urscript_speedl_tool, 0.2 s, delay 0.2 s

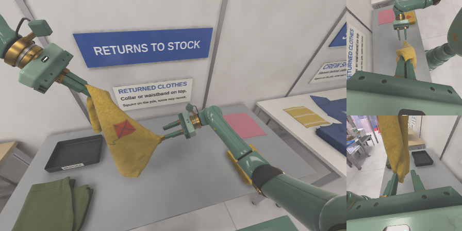R -29 447 384, -93 34 -16, -21 -14 97, 35. L -237 197 321, 62 77 16, -9 27 -96, 2. Base. Head -12 42. Camera 821, 0 67 74, 100 0 0

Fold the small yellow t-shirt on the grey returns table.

speedl(in_tool([-0.034, -0.021, -0.029, 0.14, 0.10, 0.04]), a=5) # right
rq_move(116) # right
speedl(in_tool([0.000, 0.000, 0.000, 0.00, 0.00, 0.00]), a=5) # left
rq_move(255) # left
set_base([0.000, 0.000, 0.00])
set_head([0.00, 0.00])
